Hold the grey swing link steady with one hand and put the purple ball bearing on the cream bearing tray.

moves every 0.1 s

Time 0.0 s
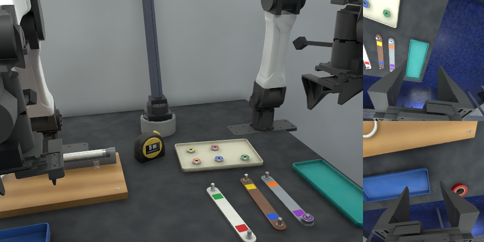C523 R438582376500600503597499525075 L578569436499600501597501526075

R500500500500500500494 L500500500500500500496
R506500503499498499500 L499501497500498500500
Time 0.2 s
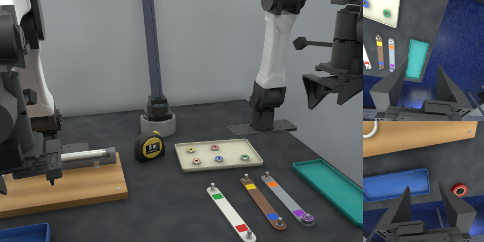C523 R438582376500600503597499525069 L578569436499600501597501526071

R515499507498495498494 L497502493500494501496
R527499513497491496500 L496504487501489501500
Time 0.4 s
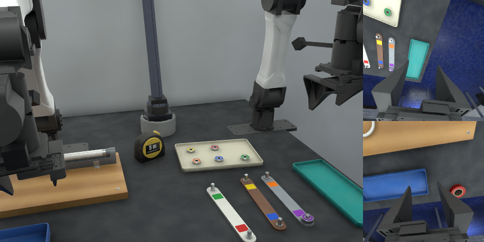C523 R441582378501600503596499528063 L578570435498600501595501530067

R539497519495487495494 L493506480500485501496
R549496523494484493500 L491508474500483502500
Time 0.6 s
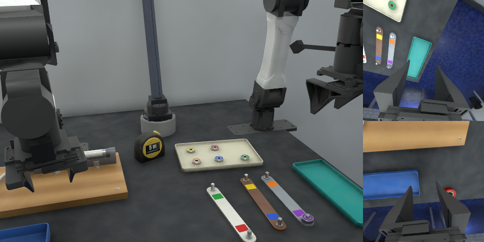C523 R449583381504600500593497537057 L577571432498600502592501540063

R556497526493482492495 L488509471500481502496
R559499527493482491500 L488510469500479502500
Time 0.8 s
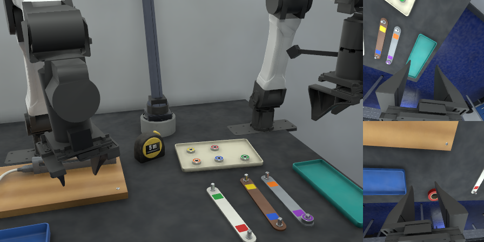C523 R457582384508600497589494545052 L575572428496600502588502548059

R559500527493482491494 L487510469500479502495
R559499526493482492500 L487510469500479502500
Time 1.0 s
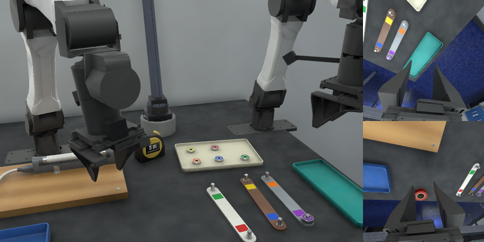C523 R471583390515599494581492559046 L572574422495600502578503562054

R558498526493481492494 L488511469500479502496
R559498526494481492500 L487512469500479502500
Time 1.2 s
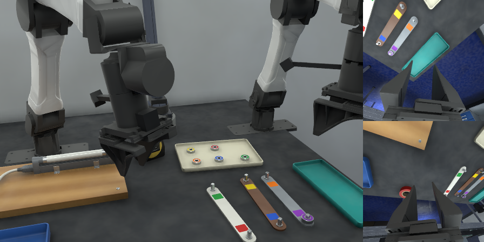C523 R482583394520598491573491568040 L570576417494600502569503573050

R560498527494481491494 L487513470500479503496
R561499526494481491500 L486514470500479503500
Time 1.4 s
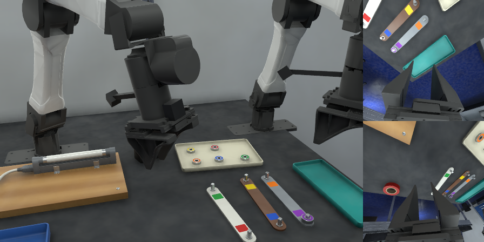C523 R492582400526596490564491577034 L568578412492600501558504581046

R562502526494481492494 L486514470500478502496
R562506526494480492500 L487515470500478502500
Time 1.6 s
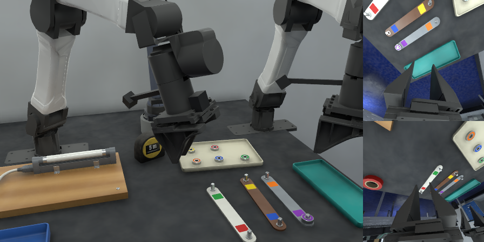C523 R501582403531595490556491582028 L566580408491600501549504587042

R561507526494480492500 L487516472500479502500
R561508526494480492500 L488517472500479503500
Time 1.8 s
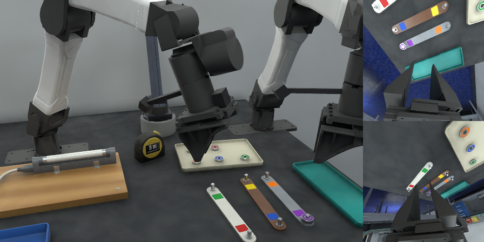C523 R514584409538592490543492590028 L564584403490599500534504594042

R562508526494480492500 L487518471500479503500
R563510527493480492500 L488519471500479503500
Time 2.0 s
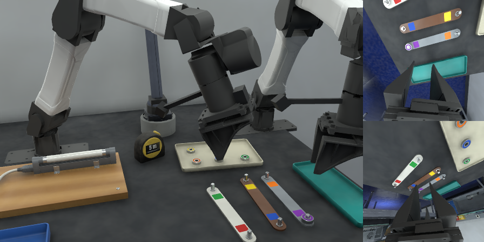C523 R525585413543590491531494595028 L562587398488599499520504598042

R562513526493480492500 L488520472500479502500
R558517524495483493500 L489522475500481502500
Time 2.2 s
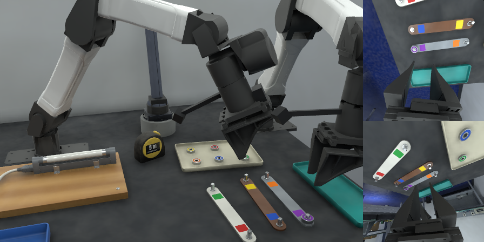C523 R536588418548587493520497598028 L560590393488599497507504600042

R550521521497488496500 L490524478500484502500
R539521517 L491525485501489502500
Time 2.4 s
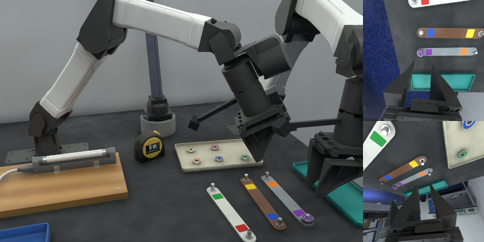C523 R544591422551586495514498599028 L559593389487599494498505600042

R527519512499497499500 L492525491
R517514508 L494521496
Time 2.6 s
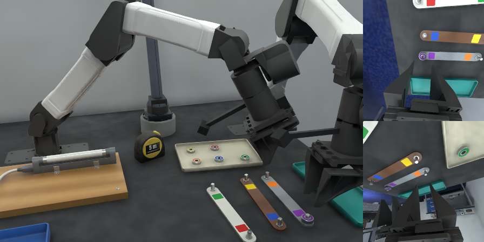C523 R548594423551586495512499599028 L558597388487599495495505600042

hold
R506505501 L497509500
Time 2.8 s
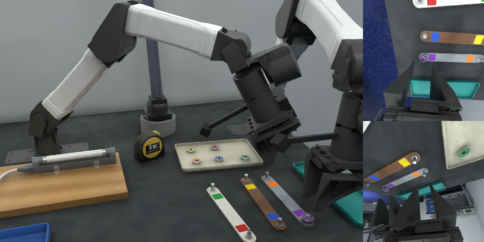C523 R549595424551586495511499599028 L558598387487599495495505600042

hold
hold
R503509501500502500500 L496508500
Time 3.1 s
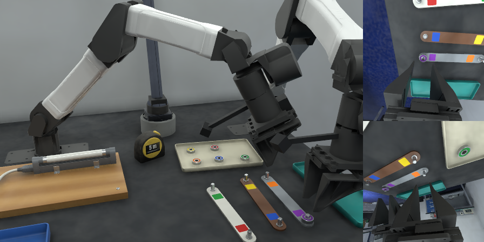C523 R549594424551586495511499599028 L558598387487599495495505600042

R504517502501505500500 L496512501502500503500
R503525503501507500500 L495516501502501504500
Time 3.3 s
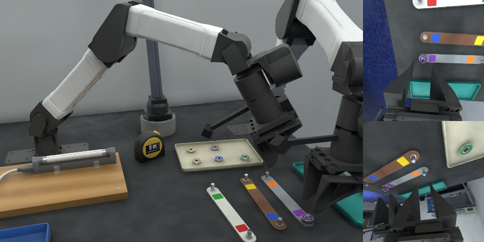C523 R550596424553585494515498599028 L557599387486599495495504600042

R500531504502506502500 L495518501502502504500
R498530503 L496518501502502504500
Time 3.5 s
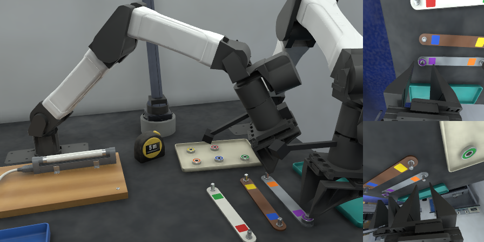C523 R550599424552585493517497598028 L557601387484599496496503600042

R499524502501502502500 L497517501501502503500
R499518502 L498517501501502503500
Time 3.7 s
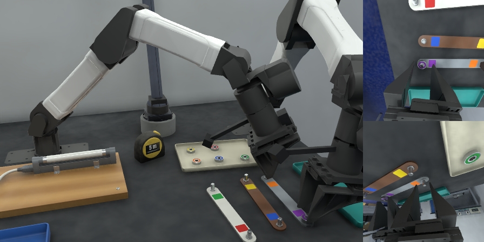C523 R550602425552585493518497598028 L556603387483598496496503600042

R499513502500501501472 L499517500
L500515500
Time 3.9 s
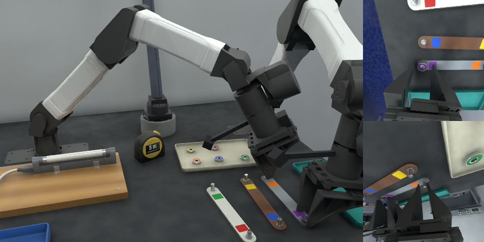C523 R551603425552585493519497598017 L556605387482598496497503600042

L501513502
L501511502
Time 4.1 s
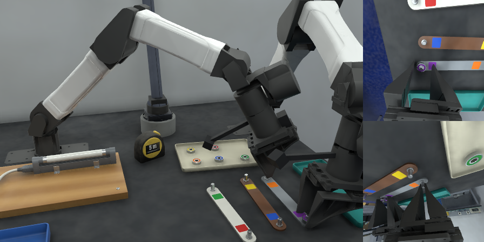C523 R551603425552585493519497598007 L556606387481598496497503600042

hold
L500511502502501500460
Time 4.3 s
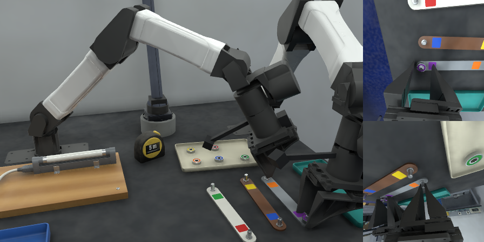C523 R551603425552585493519497598007 L556606387481598496497503600042

R498509501 L500511502502501500460
L502511502501500500462
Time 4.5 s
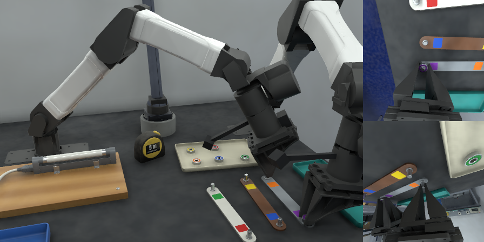C523 R551603425552585493519497598007 L556606386481598496498504600021

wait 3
L501505505
L501498505
L501492506
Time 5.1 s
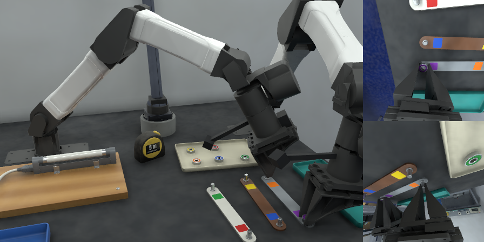C523 R551603425552585493518497598007 L556606386481598495497504600021

L501485505
L500480504
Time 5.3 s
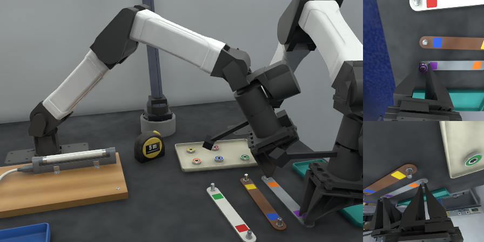C523 R551603425552585493518497598007 L556605386481598496497504600021

L502476504
L506473508
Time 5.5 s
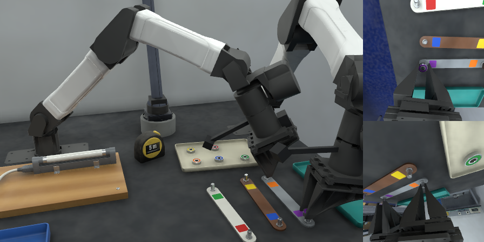C523 R551603425552585493518497598007 L556602387480598497497502600021

L509470514
L519470523
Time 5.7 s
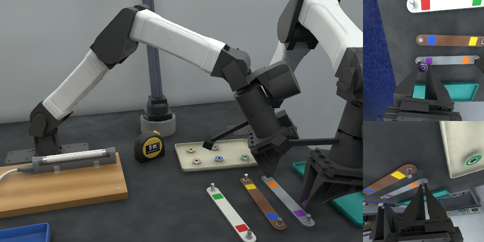C523 R551603425552585493518497598007 L557598389480598499498500600021

L528473533
L536481545
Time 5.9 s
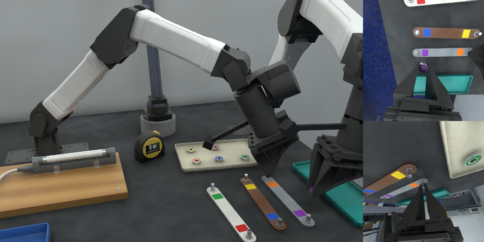C523 R551603425552585493518497598007 L562593394481598497497502600021

L539488551
L538492554
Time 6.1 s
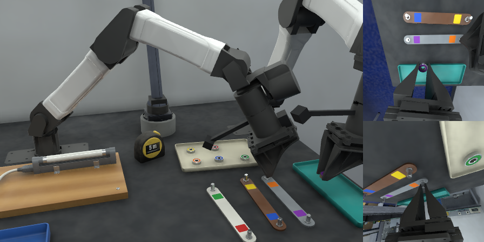C523 R551603425552585493518497598007 L569591403481598497497502600021

L537494553
L534494555
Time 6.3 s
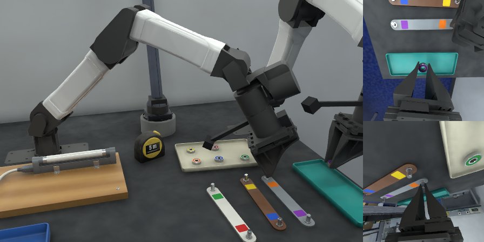C523 R551603425552585493518497598007 L576590412480598498497501600021

L530495557
L517496560
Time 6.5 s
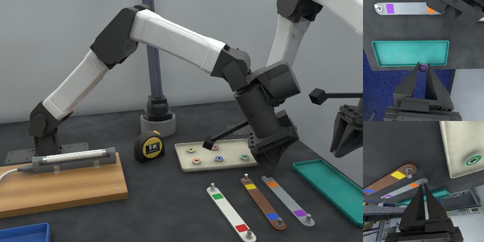C523 R551603425552585493518497598007 L583590423480598498497502600021

L502497561
L482500556
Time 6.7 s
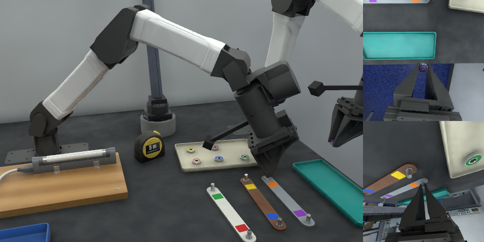C523 R551603425552585493518497598007 L584589434480598498497501600021

L465502548
L453504537
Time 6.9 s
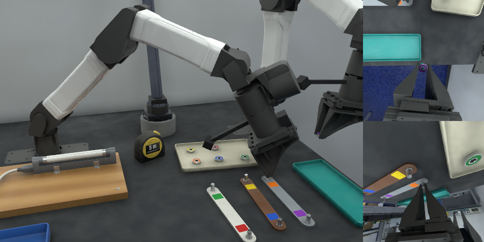C523 R551603425552585493518497598007 L578589443480598498497502600021

L445504529
L441505522
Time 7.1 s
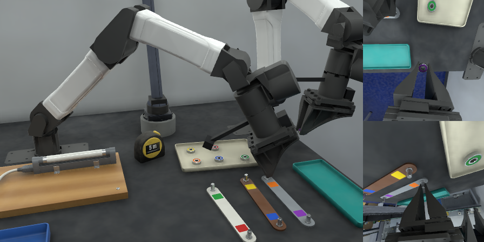C523 R551603425552585493518497598007 L568590449481598498498502600021

L439506520
L439510519
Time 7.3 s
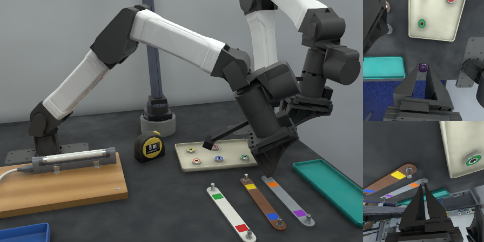C523 R551603425552585493518497598007 L557591453481598498498502600021

L441515519
L450522516
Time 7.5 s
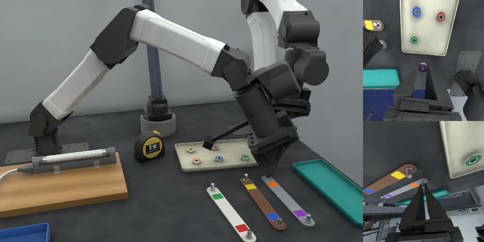C523 R551603425552585493518497598007 L546593456481598497498502600021

L460527513
L474529509
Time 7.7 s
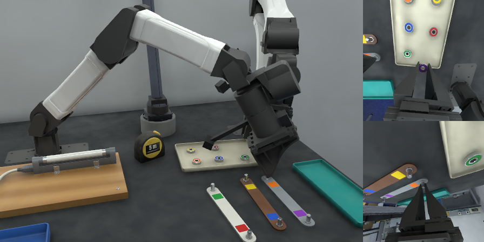C523 R551603425552585493518497598007 L539596458481598497498502600021

L486527506
L494522502
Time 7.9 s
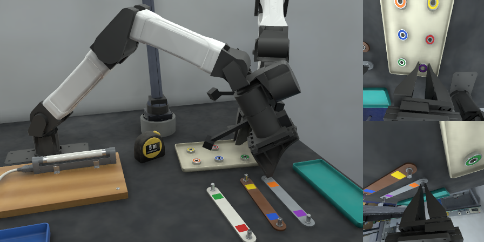C523 R551603425552585493518497598007 L534603459480598497498502600021

L498517501
L500511501
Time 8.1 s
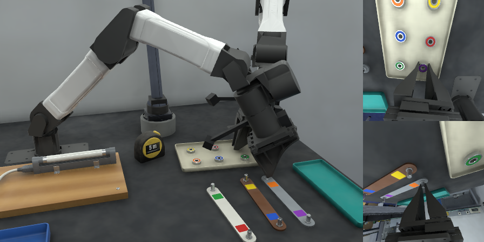C523 R551603425552585493518497598007 L534605459480598497498502600021

L501507501
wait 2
L501507501501500499510
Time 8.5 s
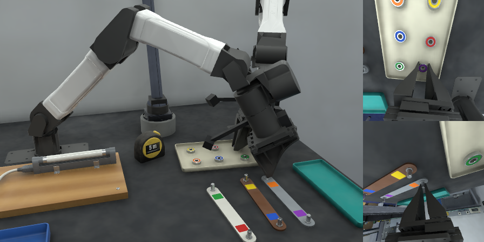C523 R551603425552585493518497598007 L534605459480598497498502600021

L501507501501500499507
hold
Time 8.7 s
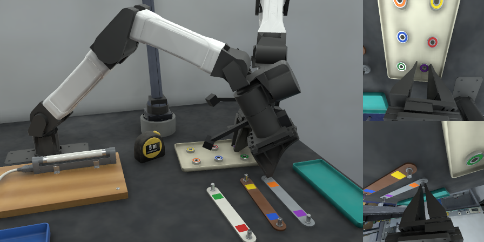C523 R551603425552585493518497598007 L533605459480598496498503600028

hold
L502503503
L502497503
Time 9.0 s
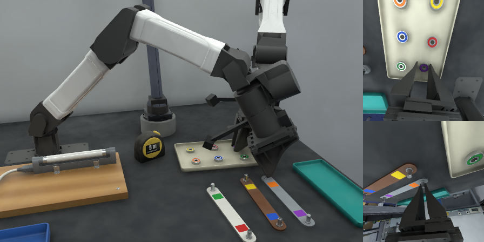C523 R551603425552585493518497598007 L533605459480598496498503600028

R498509501500501502521 L501487503501500498510
L500476502
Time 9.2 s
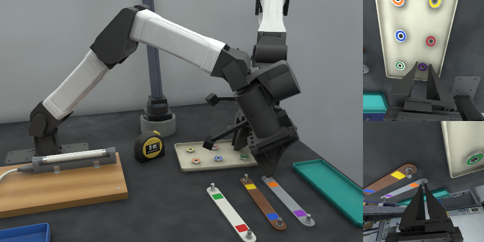C523 R551603425552585493518497598009 L534604460481598499498501600035

L500466498499500500526
L500461496
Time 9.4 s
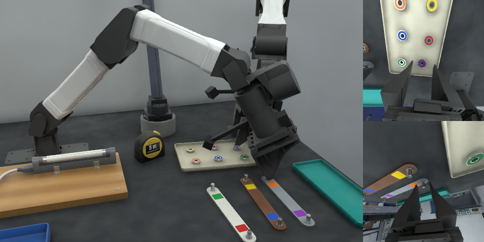C523 R551603425552585492519498598028 L534599460481598498498501600060

R498506501 L500462498499500500516
R498501501 L500465499
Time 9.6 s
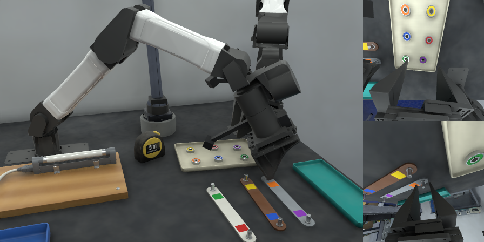C523 R551603425552585492519498598028 L534592459481598498498502600075

R498494501 L501472500
R499483501 L500480500
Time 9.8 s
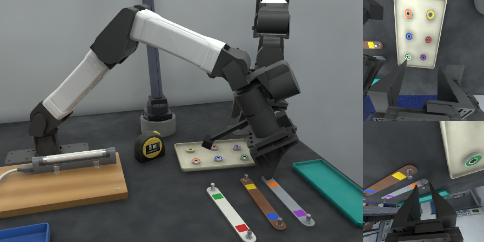C523 R550603425551586493519497598028 L534587459481598498498502600075

R498472501500501500532 L500487500
R491465503 L500492500
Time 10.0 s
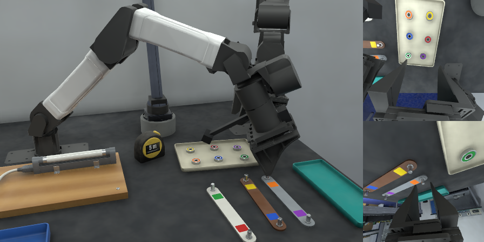C523 R550599425550586493519497598043 L534585460481598498498501600075

R484462505500501499532
R482462505
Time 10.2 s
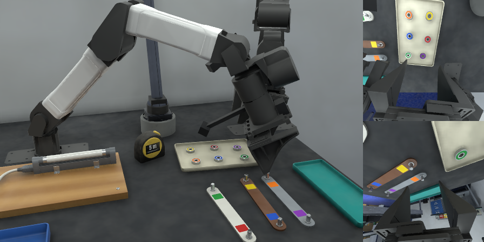C523 R548596425549587493519497598071 L534584460481598498498502600075

R484470505
R490482504
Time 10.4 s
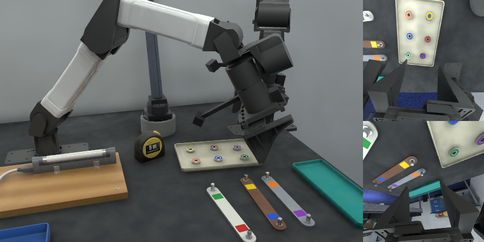C523 R544589426551586493519497598075 L534584460481598498498502600075

hold
hold
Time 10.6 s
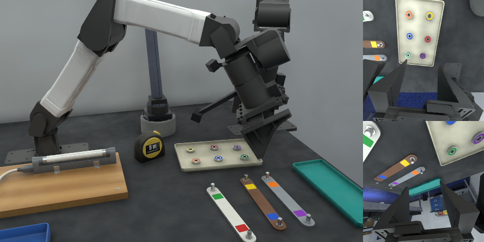C523 R544588426552585493519497598075 L534584460481598498498502600075

R496497502
hold
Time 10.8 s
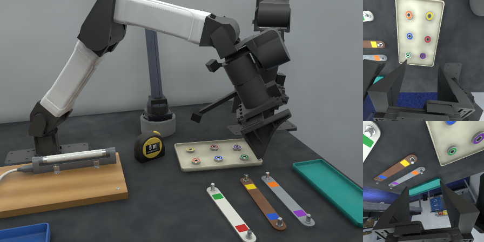C523 R544588426551585493519497598075 L534584460481598498498502600075

hold
hold
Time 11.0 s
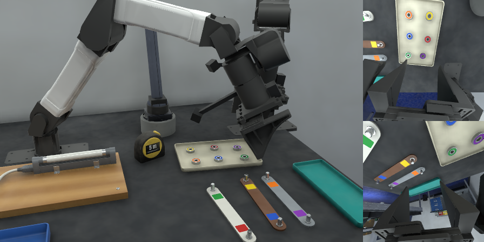C523 R544588426551585493519497598075 L534584460481598498498502600075

hold
hold
